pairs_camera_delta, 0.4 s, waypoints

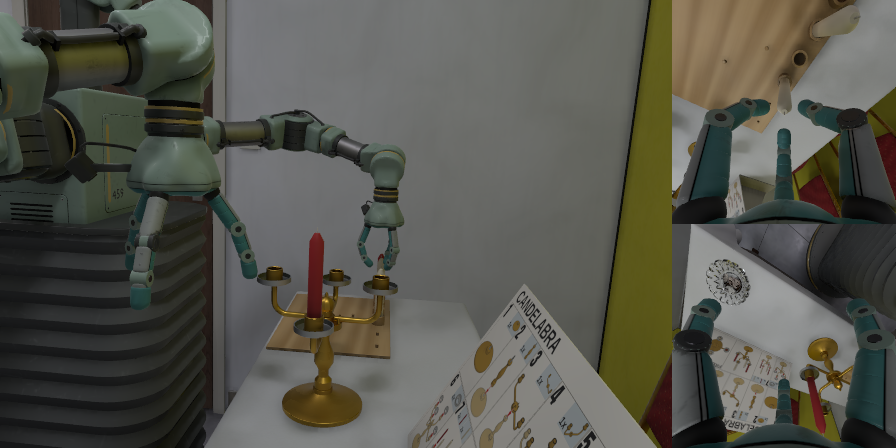R -176 54 554, -4 98 17, 10 -17 98, 142, tips 0 -82 147, 71 41 147, -71 41 147. L 111 92 1223, -5 98 17, 55 -12 83, 38, tips 0 27 147, 23 -14 147, -23 -13 147. Base. Camera 464, 4 -98 -17

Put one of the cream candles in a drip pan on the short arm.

R: position x=+0 y=+0 z=+0 | L: position x=-2 y=+81 z=+12 rotation rx=+0.0 ry=+0.0 rz=-0.1 grip=+1 thumb thumb_x=+0 thumb_y=+0 thumb_z=+0 index index_x=+1 index_y=+1 index_z=+0 middle middle_x=+0 middle_y=+0 middle_z=+0 | base forward=+0 left=+0 turn_left=+0.0
